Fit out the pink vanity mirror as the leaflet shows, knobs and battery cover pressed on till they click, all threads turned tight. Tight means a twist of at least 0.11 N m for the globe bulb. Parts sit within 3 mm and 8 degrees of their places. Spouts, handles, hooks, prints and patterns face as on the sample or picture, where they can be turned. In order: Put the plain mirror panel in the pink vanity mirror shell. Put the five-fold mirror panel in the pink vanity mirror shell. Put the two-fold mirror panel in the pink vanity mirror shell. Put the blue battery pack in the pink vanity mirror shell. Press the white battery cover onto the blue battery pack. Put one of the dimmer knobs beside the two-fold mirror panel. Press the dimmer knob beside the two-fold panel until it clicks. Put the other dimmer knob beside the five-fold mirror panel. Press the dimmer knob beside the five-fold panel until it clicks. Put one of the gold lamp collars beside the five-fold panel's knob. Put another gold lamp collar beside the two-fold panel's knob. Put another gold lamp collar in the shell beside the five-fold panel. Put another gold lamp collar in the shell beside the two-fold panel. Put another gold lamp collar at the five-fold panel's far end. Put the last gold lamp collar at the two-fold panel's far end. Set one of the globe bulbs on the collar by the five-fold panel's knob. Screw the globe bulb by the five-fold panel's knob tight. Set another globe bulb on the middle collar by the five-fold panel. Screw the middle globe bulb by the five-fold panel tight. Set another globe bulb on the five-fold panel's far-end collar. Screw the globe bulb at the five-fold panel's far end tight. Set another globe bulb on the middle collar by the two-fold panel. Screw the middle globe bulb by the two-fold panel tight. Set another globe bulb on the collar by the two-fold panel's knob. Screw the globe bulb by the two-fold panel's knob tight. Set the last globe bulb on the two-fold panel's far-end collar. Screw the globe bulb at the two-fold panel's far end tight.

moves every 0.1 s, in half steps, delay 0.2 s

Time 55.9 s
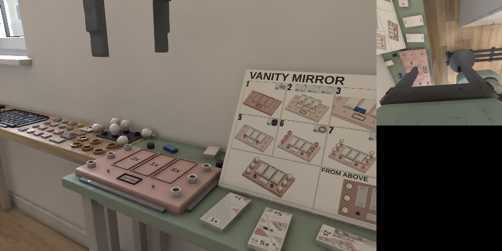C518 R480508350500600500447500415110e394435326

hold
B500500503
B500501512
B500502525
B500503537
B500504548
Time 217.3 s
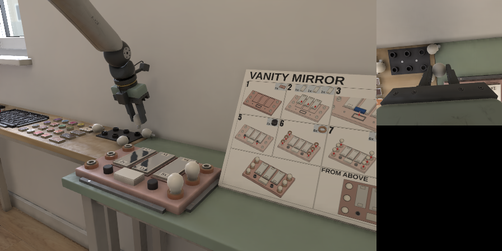C518 R462568465516595527585500448034e415459386

R579500410
R579500412
R579498410
R577498412
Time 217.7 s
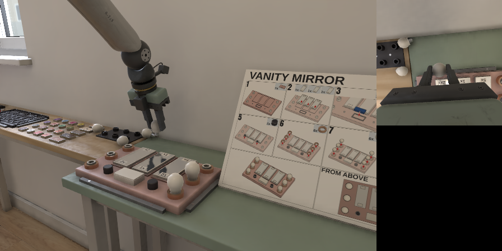C518 R477568447516595527585500448034e425457374

R577500410
R579500410
R575500416
R567500425
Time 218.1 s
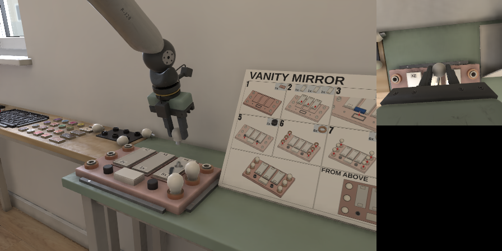C518 R494568428516595527585501448034e434458361

R551506442
R534516462
R517520480
R507516493
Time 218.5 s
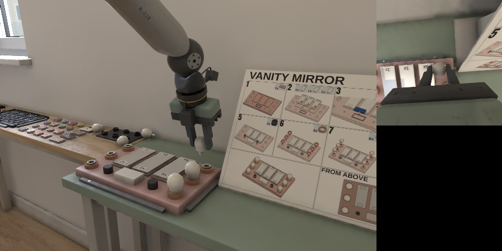C518 R507569413516595527585501448034e440460353

R502508500
hold
R500502500
hold
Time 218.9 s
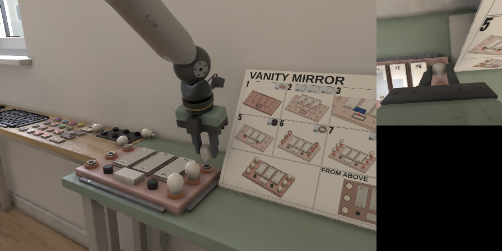C518 R509572411516595527585500448034e441462353

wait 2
R498508500
R498516498
R498520498
R500518500
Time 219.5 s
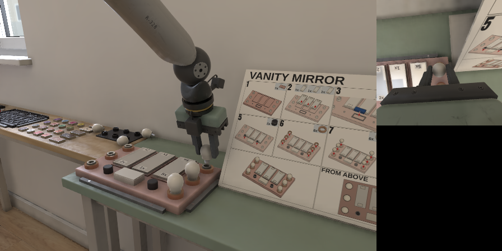C518 R509573411516595527585500448034e442462353

hold
hold
R500502500500500500510
R500502500500500498509
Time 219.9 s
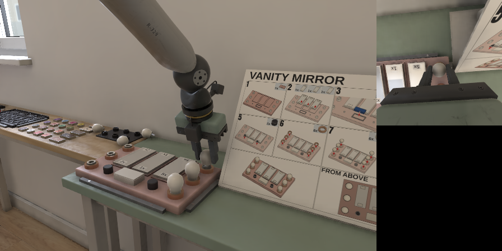C518 R509576411516595527585500448034e443463353

hold
R500500500
R500500500498500502500
R500500500493500505500
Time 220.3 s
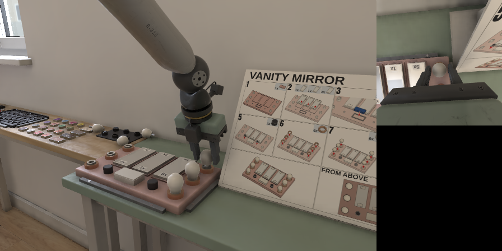C518 R509576411517595527585500448043e442463353

R500500500489500507500
R500498498482500510500
R498498498480500513500
R498500498478500513500e500520542
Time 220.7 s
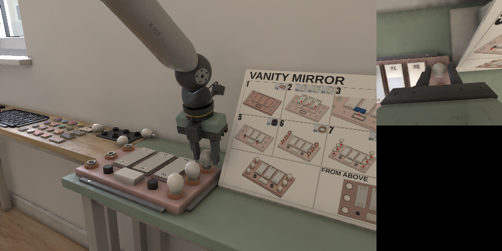C518 R509576411513597521585500448043e442465358

R500500498478500511500
R498500502482500512500
R500500498484500510500
R500500498491500505500
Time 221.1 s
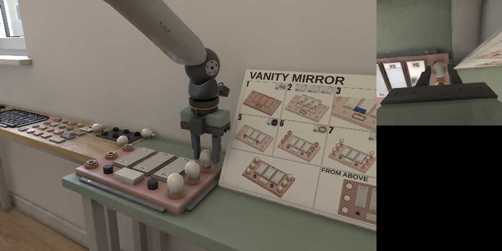C518 R508576411503600505585500448043e443469366

hold
hold
hold
R500500502500500500494
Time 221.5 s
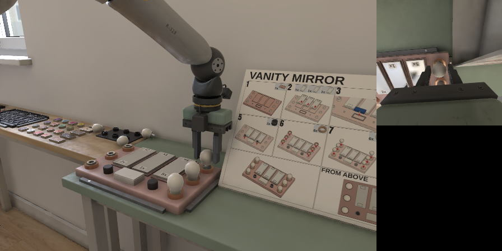C518 R508576410500600500585500448043e444471367

hold
R500500500500500500494
hold
R500500500500504500494
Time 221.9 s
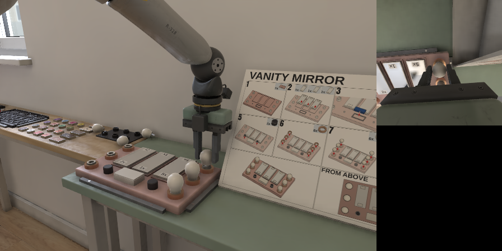C518 R508576410500600500585500448034e444471367

R500500500500524500500
R500500500500548500500
R500500500500576500500
R500500500500598500500
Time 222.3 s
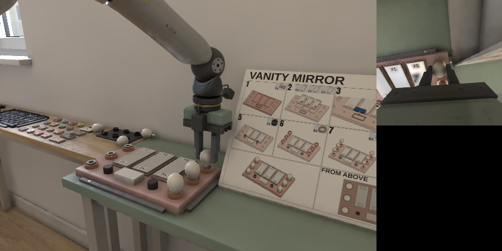C518 R508576410500600500574500433034e443471369

R500500500500606500500
R500500500500608500500
R500500500500608500500
R498500500500608500500
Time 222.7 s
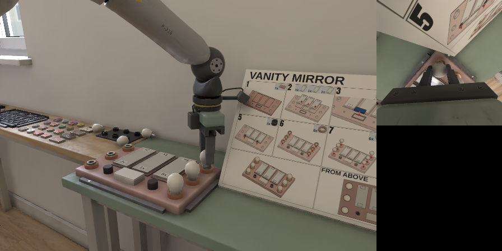C518 R508576410500600500505500400034e439471374

R498500500500608500500
R500500500500608500500
R500500500500608500500
R500502500500608500500
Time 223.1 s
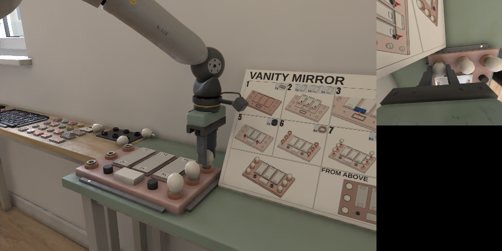C518 R508576410500600500430500429034e436472381

R500502500500610500500
R500502500500610500500
R500502500500608500500
R500502500500604500500
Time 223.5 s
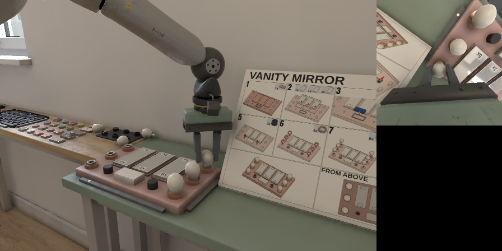C518 R508576410500600500400500504034e432474387

R500502500500586500500
R500502500500562500500
R500500500500534500500
hold
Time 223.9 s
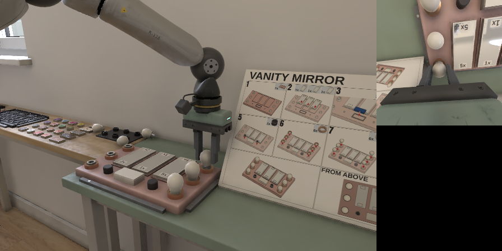C518 R508576410500600500423500563034e430476391

hold
R500500500500498500510
R500500500500500500509
hold
